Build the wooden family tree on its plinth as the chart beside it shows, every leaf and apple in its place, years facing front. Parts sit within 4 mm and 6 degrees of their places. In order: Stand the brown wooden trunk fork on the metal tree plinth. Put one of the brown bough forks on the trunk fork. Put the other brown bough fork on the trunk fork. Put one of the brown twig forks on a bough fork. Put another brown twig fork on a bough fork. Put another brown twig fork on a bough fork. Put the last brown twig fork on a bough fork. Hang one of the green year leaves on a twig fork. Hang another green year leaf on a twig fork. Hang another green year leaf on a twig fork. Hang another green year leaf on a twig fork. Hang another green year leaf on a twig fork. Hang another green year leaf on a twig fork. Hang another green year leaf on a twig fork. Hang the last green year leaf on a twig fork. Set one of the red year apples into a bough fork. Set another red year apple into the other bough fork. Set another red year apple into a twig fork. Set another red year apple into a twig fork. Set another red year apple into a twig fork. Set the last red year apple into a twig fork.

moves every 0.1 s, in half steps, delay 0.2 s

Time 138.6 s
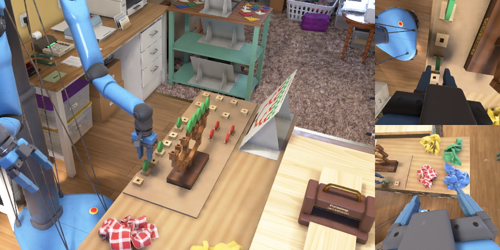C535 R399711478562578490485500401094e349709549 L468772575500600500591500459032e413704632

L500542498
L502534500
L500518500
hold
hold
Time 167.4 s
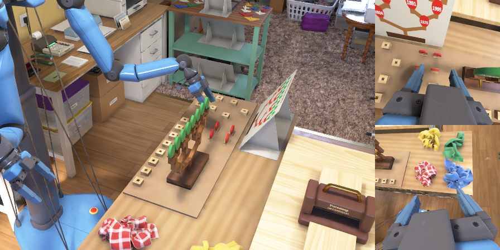C535 R399726478562578491485500401094e349723550 L539750642555580476460500408064e427716656

R500540500e500540500 L500540500e498540500
R498540500e500540500 L500540500e498540500
R498536500e500540498 L500536500e498540500
R500540500e500540500 L500540500e498540500
R500540500e500540500 L500540500e498540500
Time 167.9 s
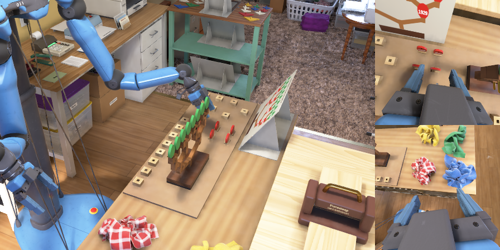C535 R399737478562578491485500401094e349735550 L539761642555580476460500408064e427727656

R500538500e500540498 L498538500e498540500
R500536500e500540498 L498536500e498540500
R500538500e500540500 L500538500e500540500
R500540500e500540500 L500540500e500540500
R500536500e500540498 L500538500e500540500
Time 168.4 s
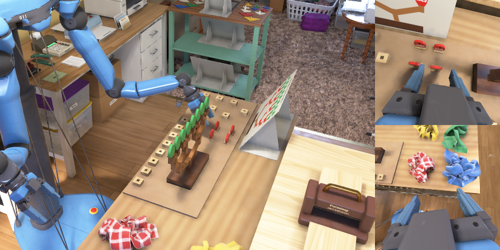C535 R399749478562578490485500401094e349746550 L539773641555580476460500408064e427738656

R500526500e502540492 L500528500e500540500
R500516500e502526494 L500514502e502526500
hold
hold
hold
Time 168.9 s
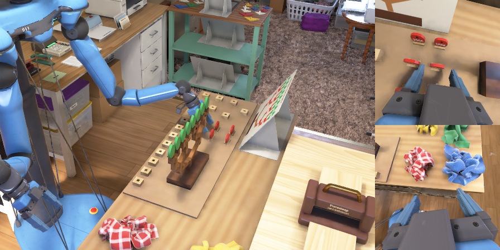C535 R399756478562578490485500401094e349754549 L539779642555580477460500408064e428746656

hold
hold
L506516496
L514530492
L516538493
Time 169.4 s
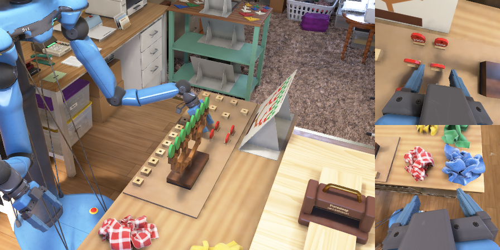C535 R399756478562578490485500401094e349754549 L539781641555580476460500408064e428746656

L516538493
L514530492
L510520494
L504510498
hold
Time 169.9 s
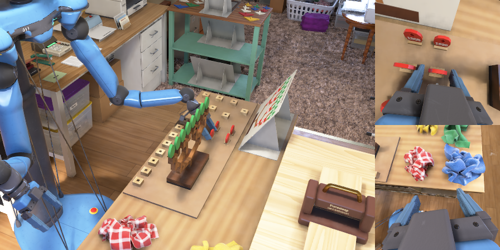C535 R399756478562578490485500401094e349754549 L544790639555580476460500408064e431744656

hold
L498500500498500500460
L500500500498500500460
L500500500500500500460
hold
L500500500500500500460
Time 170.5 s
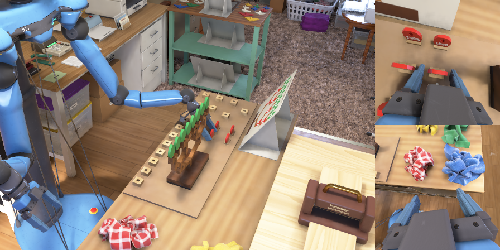C535 R399756478562578490485500401094e349754549 L543790639555580476460500408059e431744656

L500500500500500500490
L500498500500500498490
L500498500500500498490
L500500500500500500500
hold
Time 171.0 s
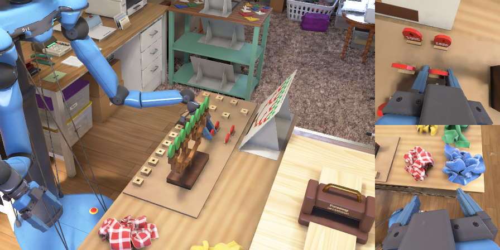C535 R399756478562578490485500401094e349754549 L543790639556580476460500408044e431745656

hold
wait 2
L498482500
L494466498
L470464487
L445468472
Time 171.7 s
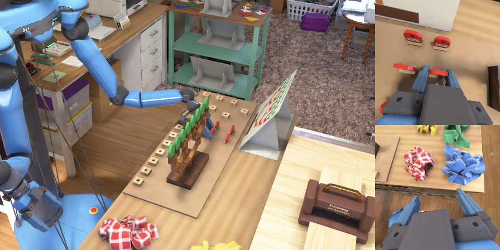C535 R399756478562578490485500401094e349754549 L542785639556580476460500408044e431745656

L427470462
L419470453
L424470442
L434468430
L448468422
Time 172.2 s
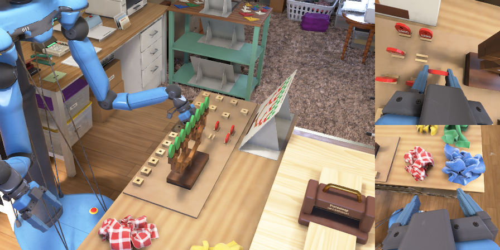C535 R399756478562578490485500401094e349754549 L524777628556579476460500408044e415751653

L461470421
L474476435
L483482453
L493490476
hold
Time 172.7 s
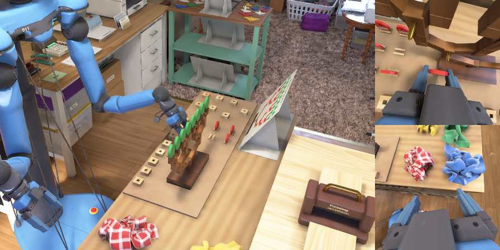C535 R399756478562578490485500401094e349754549 L514770609556580476460500408044e411751649

L500500500
hold
L500498500
L506488498
L512478496
L516480495
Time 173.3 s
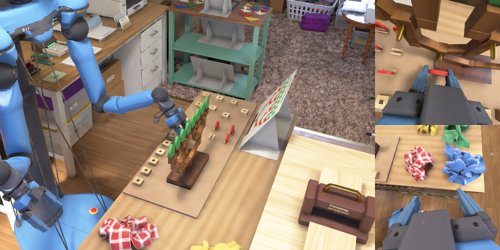C535 R399756478562578490485500401094e349754549 L514769608556580476460500408044e412751649

L518490493
L518496493
L516498493
L514500492
L512502494
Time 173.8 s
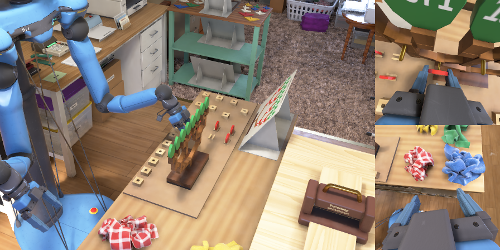C535 R399756478562578490485500401094e349754549 L519766607555580476460500408044e418749646

hold
L502500500
hold
hold
L500498500500502500520
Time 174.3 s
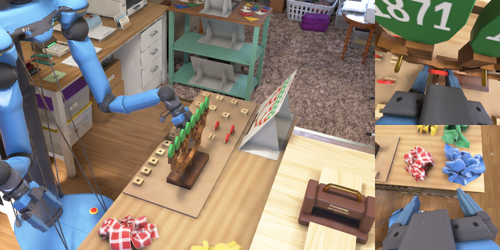C535 R399756478562578490485500401094e349754549 L521766606555580476460500408044e419749646

hold
hold
hold
hold
hold
L496498502
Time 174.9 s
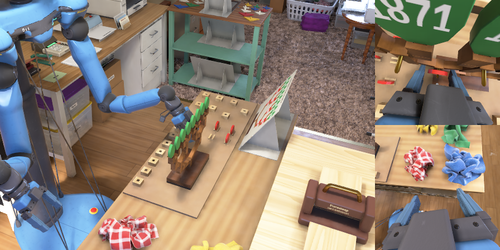C535 R399756478562578490485500401094e349754549 L521766606555580476459500409064e419749646

L482488507
L465478517
R498498500 L455474533
L454476549
L476494567
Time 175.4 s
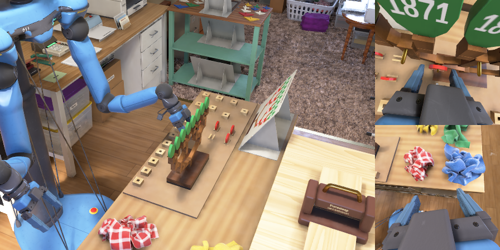C535 R399756478562578491485500401094e349754549 L516763608555580476459500409064e414751648

L503514584
L521528591
L531536589
L533536589500498500500
L531534589
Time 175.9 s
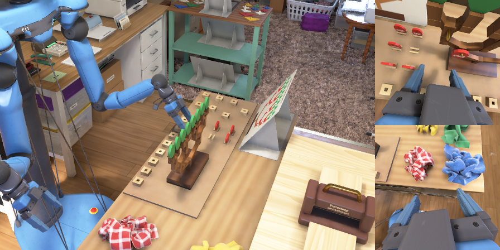C535 R399756478562578490485500401094e349754549 L515766632555580475459500409064e410752655

L531532589
L531532587
L531532585
L529532581
L524524565
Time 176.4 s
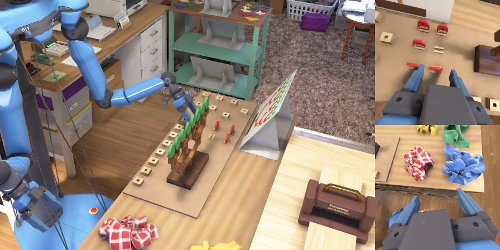C535 R399756478562578491485500401094e349754549 L523775654555580475460500409064e416750660

L515516544
L507506522
hold
hold
hold
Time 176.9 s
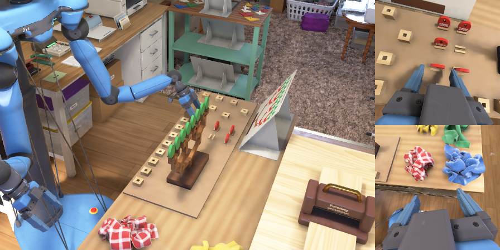C535 R399756478562578490485500401094e349754549 L528780667555580475460500408064e419749664

L506514496
L512530494
L516536493
L516534493
L512528494
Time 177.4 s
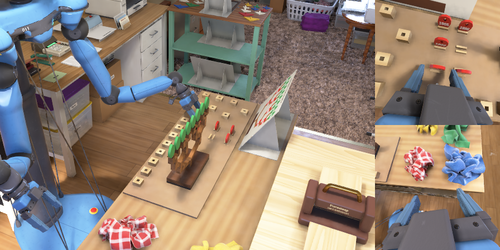C535 R399756478562578490485500401094e349754549 L530784666555580476460500408064e421749663

L508520496
L504510498
L500502498502500500500
hold
L498500500500500500460
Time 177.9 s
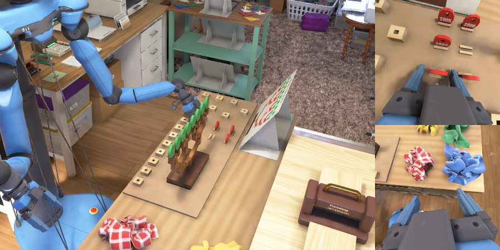C535 R399756478562578490485500401094e349754549 L533790665555580476460500408064e422748663

L500500500500500500460
L500500500500500500460
hold
hold
L500498502500500500460
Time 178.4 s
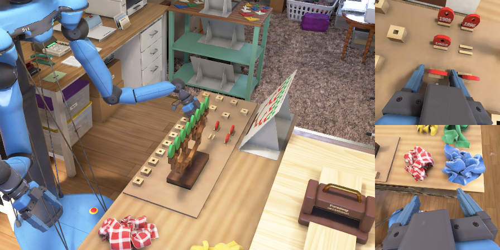C535 R399756478562578490485500401094e349754549 L533790664555580476460500408049e422748663

L500498500500500500490
L500500500500500500490
L500500500500500500490
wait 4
L500482500
L498464498
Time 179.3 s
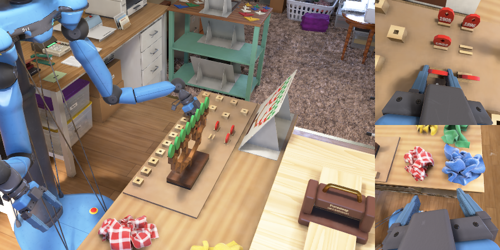C535 R399756478562578490485500401094e349754549 L533790665555580476460500408044e422748663

L494446488
L489438472
L480450445
L470470423
L465484409
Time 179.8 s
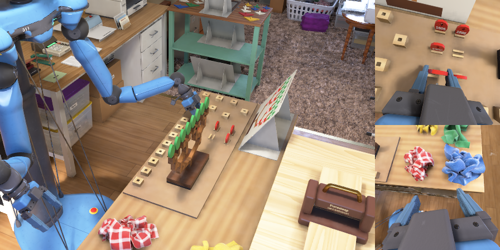C535 R399756478562578490485500401094e349754549 L531777660555580476460501408044e421749661

L463492405
L465494405
L465494405
L463494405
L463494403
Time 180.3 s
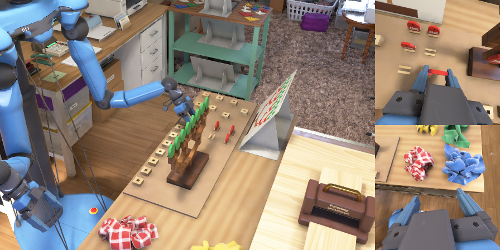C535 R399756478562578490485500401094e349754549 L521774634555580477460501408044e412751654

L463494403
L463494405
L463494405
L463494403
L463494403
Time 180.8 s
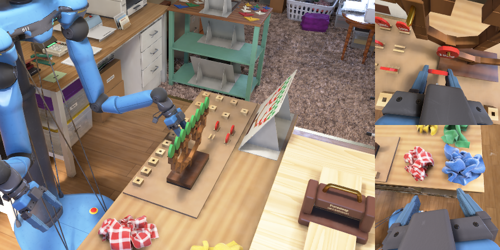C535 R399756478562578490485500401094e349754549 L510773607555580477460501408044e408752649

L463494405
L463494405
L465494405
L465494407
L467494413
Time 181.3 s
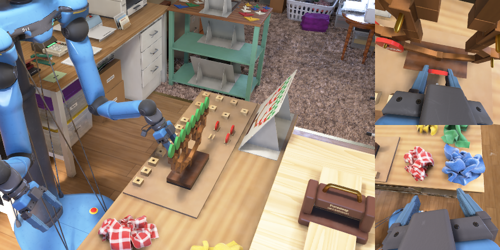C535 R399756478562578490485500401094e349754549 L500771580555580477460501408044e410751640

L472496431
L482496451
L491498476
hold
hold
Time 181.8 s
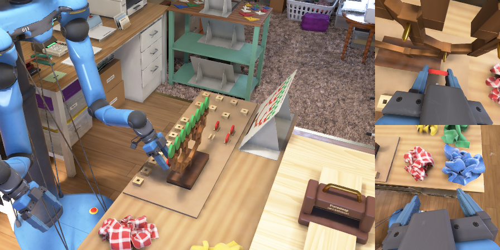C535 R399756478562578490485500401094e349754549 L493770561555580476460501408044e411748632

hold
hold
hold
L506486498
L514476494
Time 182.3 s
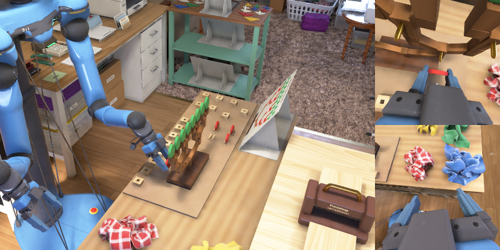C535 R399756478562578490485500401094e349754549 L493770561555580476460501408044e411748632

L518480493
L518488493
L518494493
L516498493
L514502494
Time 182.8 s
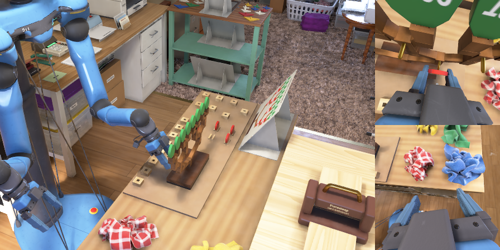C535 R399756478562578490485500401094e349754549 L498766559555580476460501408044e415746629

L512500494500500498500
L508500498
L502500500
hold
hold
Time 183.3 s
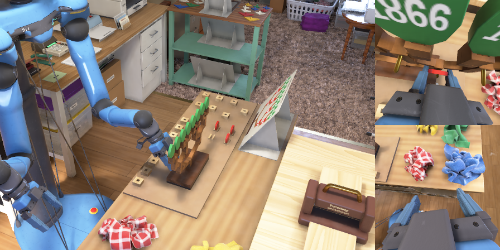C535 R399756478562578490485500401094e349754549 L500766558556580476460501408044e417745628

L500500500500500500520
hold
hold
hold
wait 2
L488492506
